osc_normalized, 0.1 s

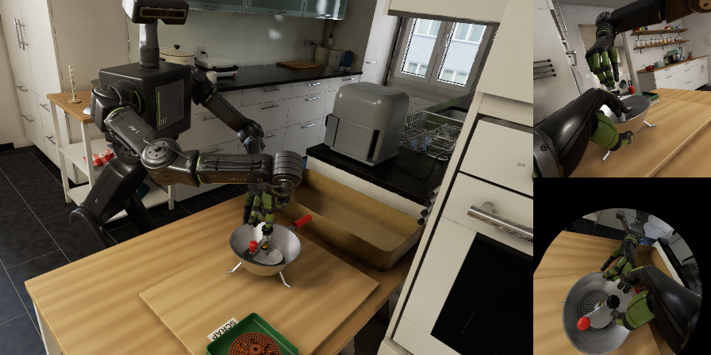R 559 -257 1011, -1 -1 -100, -36 93 0, 43, tips 14 18 124, 24 76 125, 6 75 126, -10 40 66, -21 39 59. L 485 -184 929, 6 -72 -70, -63 51 -58, 36, tips 15 -21 124, 24 -72 126, 6 -72 125, -10 -41 66, -21 -39 59. Base. Camera 766 -1016 1527, -25 86 -45, 94 33 10

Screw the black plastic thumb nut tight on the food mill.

[0.001, 0.006, 0.000, 0.000, 0.000, 0.000, 0.10, 0.000, 0.000, 0.000, 0.000, 0.000, 0.000, 0.000, 0.000, 0.000, 0.000, 0.000, 0.000, 0.000, 0.000, 0.000, 0.000, 0.000, 0.000, 0.000, 0.000, 0.000, 0.25, 0.000, 0.000, 0.000, 0.000, 0.000, 0.000, 0.000, 0.000, 0.000, 0.000, 0.000, 0.000, 0.000, 0.000, 0.000, 0.000, 0.000, 0.000]
